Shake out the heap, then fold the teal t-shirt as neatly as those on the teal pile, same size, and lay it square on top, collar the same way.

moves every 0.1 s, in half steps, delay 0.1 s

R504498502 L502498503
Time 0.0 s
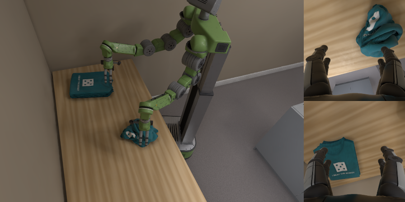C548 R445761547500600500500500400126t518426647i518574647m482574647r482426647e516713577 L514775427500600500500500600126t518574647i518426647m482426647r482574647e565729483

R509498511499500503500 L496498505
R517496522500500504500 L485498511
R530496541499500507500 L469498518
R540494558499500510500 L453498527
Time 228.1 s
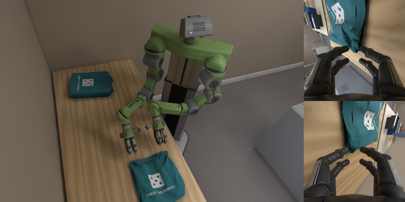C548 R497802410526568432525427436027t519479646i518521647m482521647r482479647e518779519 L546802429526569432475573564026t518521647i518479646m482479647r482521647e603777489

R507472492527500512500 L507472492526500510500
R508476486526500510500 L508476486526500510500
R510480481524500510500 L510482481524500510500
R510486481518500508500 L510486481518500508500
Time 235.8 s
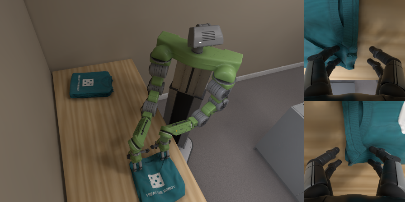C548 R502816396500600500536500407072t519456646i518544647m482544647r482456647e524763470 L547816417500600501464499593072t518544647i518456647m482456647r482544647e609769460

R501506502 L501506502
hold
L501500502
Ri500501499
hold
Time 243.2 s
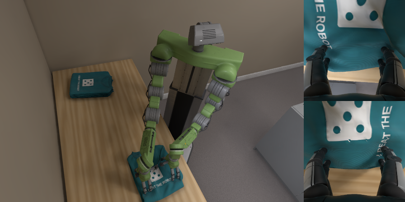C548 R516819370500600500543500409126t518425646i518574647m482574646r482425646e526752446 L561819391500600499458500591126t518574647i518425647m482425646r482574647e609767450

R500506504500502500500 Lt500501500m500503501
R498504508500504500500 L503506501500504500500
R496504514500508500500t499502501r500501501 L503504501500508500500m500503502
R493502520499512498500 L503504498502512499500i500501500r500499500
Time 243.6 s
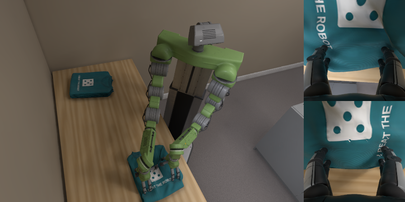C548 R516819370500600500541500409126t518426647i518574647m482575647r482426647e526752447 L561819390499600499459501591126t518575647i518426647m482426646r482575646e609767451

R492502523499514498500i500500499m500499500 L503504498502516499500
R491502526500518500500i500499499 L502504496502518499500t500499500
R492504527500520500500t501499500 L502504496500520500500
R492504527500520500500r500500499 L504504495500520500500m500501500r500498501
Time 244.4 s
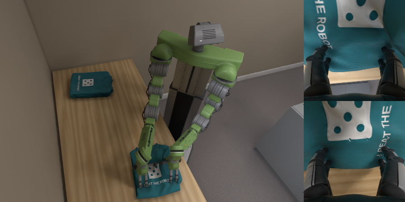C548 R513819379500600500518500402126t518427647i518574646m482574647r482427646e526757455 L561819388500600499482501598126t518575646i518426647m482427647r482575646e608767449

R495504524500516500500m500499500 L500504496502516499500m500499500
R496504518500512500500r500499500 L501504497502512499500
R498502513500508500500 L502504499500508500500t500498500
Li500499500r500498501
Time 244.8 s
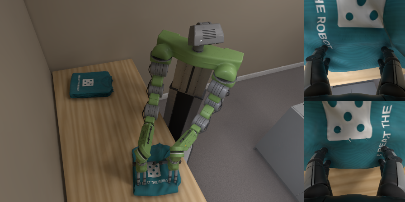C548 R512819383500600500508500400126t519426647i518574647m482574646r482426646e526758459 L561819387500600499491501600126t519574647i518426647m482426647r482574646e608767448

Rt500499500
hold
L501504502
R501504506500502500500 L501504502502502499500
R499504510499504498500 L500504500502506499500
R497502515499510498500 L499504498500510500500
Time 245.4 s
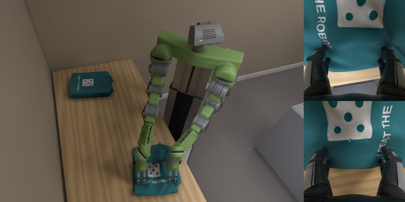C548 R512819383500600500507500400126t519426647i518574647m482574646r482426646e526758459 L561819387500600500493500600126t519574646i518426647m482426647r482574647e608768448

R496502521500514500500 L498504497500514500500t500499501i500501500
R497504527500518500500 L499504494500518500500
R498504529500520500500t500499499 L499504494502522499500
R499504531500522500500 L497504495502522499500t500499500
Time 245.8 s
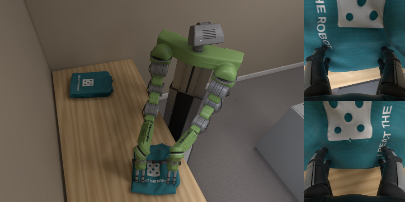C548 R512819387500600499496499400126t519426647i518574647m482574646r482426646e526760462 L560819385499600499503501600126t519574647i518426646m482426647r482574647e607768447

R500504532500522500500 L497504495500522500500
R502504531500522500500r500500501 L497504495500522500500e495510491
R503502533500520500500t500499500 L499504494500522500500m500501500
R504502532500520500500i500500499 L497504495500522500500
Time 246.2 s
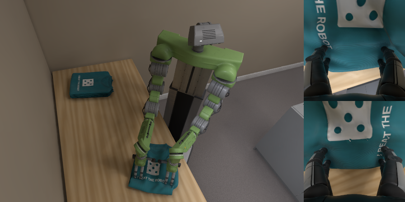C548 R512819393500600499481499402126t518426646i518574647m482574646r482426647e526762468 L560819384500600499518501598126t519574646i518426646m482426647r482574647e606768445

R506502531500522500500 L500504496500522500500t499500501
R509504532500522500500 L501504497502522499500
R511504535500522500500r500500499 L501504497502524499500
R512504534500522500500i500500501 L501504497500524500500t500499500
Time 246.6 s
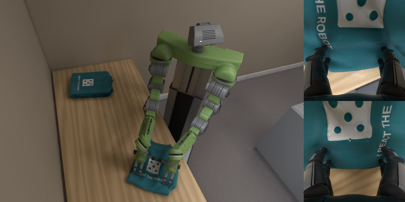C548 R513819399500600499467499406126t518425646i518574646m482574646r482426647e528763474 L559819383500600500532500595126t518574647i518426646m482426646r482574647e605769444

R514504533502522499500m500499501r500500499 L502504499500522500500
R516504532502522499500 L502504499499522498500i500500501
R517504534500522500500t500500501 L500504500499522498500r500499501
R520504535500522500500 L501504502500522500500
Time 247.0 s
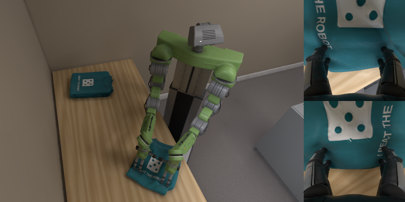C548 R516819405501600499453500412126t518426646i518575646m482575647r482427646e529764480 L559819382500600499547501588126t518574647i518426647m482426646r482574647e605769443

R520504535500520500500 L503504501500522500500t500500499
R521504534501520502500i500499501r500499500 L503504501500522500500
R523504533501522502500t500500499i500498500 L502504503502522499500i500501500
R525504532500522500500 L502504503502522499500
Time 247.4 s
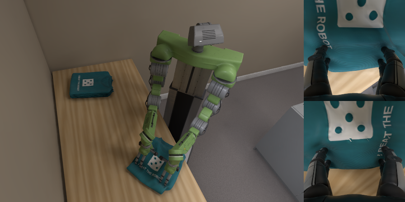C548 R520819411500600499441499419126t518426647i518575647m482574647r482426646e531764487 L559819382499600499559501581126t518574646i518426647m482426646r482574647e605769443

R525504532500522500500m500498500 L502504503500524500500
R526504534500522500500 L503504505500524500500t500500501i500501500
R528504533500522500500 L504504507500522500500r500499500
R528504533500522500500t501499500 L503504505500522500500i500501500
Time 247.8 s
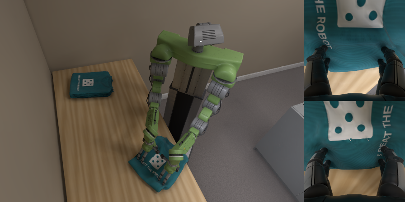C548 R524819417500600499429499430126t518427647i518573646m482574647r482426646e533764493 L559819382499600500571501570126t519574646i518426647m482426646r482574647e605770443

R529504532502520499500 L502504508500522500500
R531504531503520501500i500500501 L502504508501522497500
R531504531501522502500 L502504508501522497500
R532504532500522500500 L505504509500522500500r500499500
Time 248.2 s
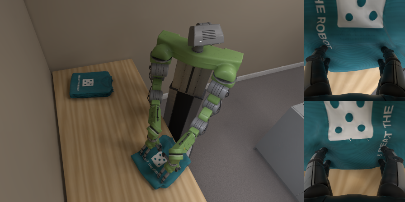C548 R530819423500600499419500441126t519426647i518574647m482574646r482426646e534763499 L559819383500600499580500559126t519574647i518426646m482426646r482574647e605770444

R534504531500522500500m500499501 L504504511500522500500
R536504530500520500500 L504504511500522500500m500501501
R536504530500520500500t500499499i500500499 L504504511502522499500
R536504530503518501500e501508522 L508504514502520499500t499501500e501500502
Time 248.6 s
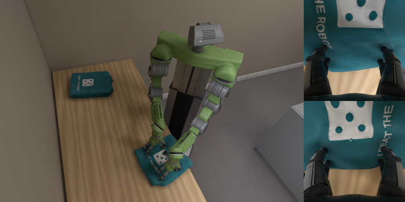C548 R537819428500600499412500453126t519426647i518574647m482574647r482426646e535762505 L559819385499600499588501547126t519574647i518426646m482426647r482574647e606771445

R535504529503514501500t499498500e500512521 L513504518500514500500
R533504530500510500500t499498500r500501500 L517504522500510500500
R534504531500508500500 L524504526500508500500
R534504531i500500501 L527504528502506499500
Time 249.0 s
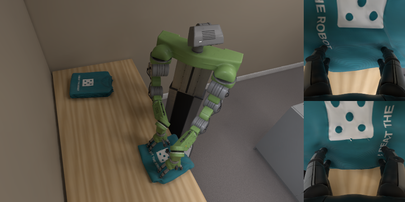C548 R543819434500600499408500462126t518425647i518574646m482574647r482426647e535763510 L562819388499600499592501538126t518574647i518426646m482425647r482573647e608772448

R533504530 L530504529t501500499
R526504526i500499501 L527504524r500501500
R519504521t500500499m500498501 L522506519t501501499
R512504514r500499501 L515504514m500502501
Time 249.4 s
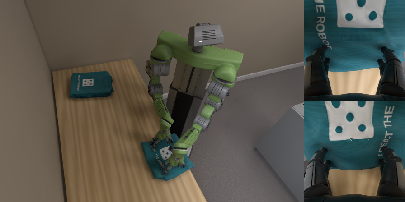C548 R549819438500600499407500463126t518425647i518575647m482575647r482427646e534762514 L567819392499600499593501537126t518574646i518426646m482425647r482573647e612773453

R508504509 L509504508i500502501
Ri500498500e499518498 Lm500503501e502512503
Rt500500501m500497501
hold
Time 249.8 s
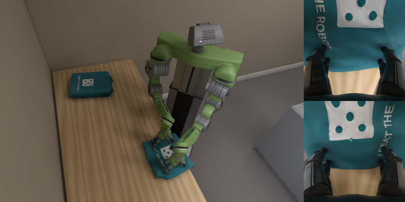C548 R550819440500600499407500463126t518425646i518574647m482575647r482426647e534763515 L568819394499600500593501537126t519574646i518426646m482426647r482574647e613774454

Rr500500499 Lm500503500
Rm500498500
Rr500500499 Lt500500501i500502501
Ri500500501
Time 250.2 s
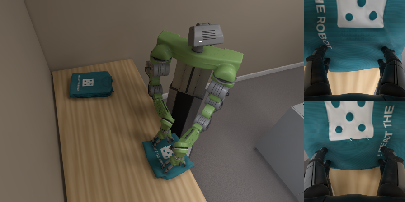C548 R550819440500600499407500463126t518426647i518573646m482573647r482426647e534764515 L568819394499600500593501537126t519574646i518426647m482427646r482574647e613774454

Lm500502501
Rr500501500
hold
hold
Lt500500499m500501501
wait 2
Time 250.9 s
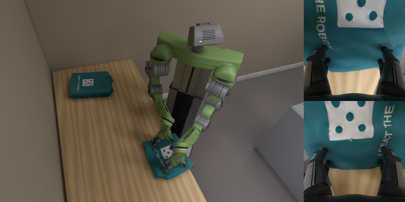C548 R550819440500600499407500463126t518426647i518574647m482574646r482426646e534764515 L568819394499600500593501537126t518574647i518426647m482426646r482574647e613774454

Ri500500499m500499501r500501501 Lm500502501
hold
hold
hold
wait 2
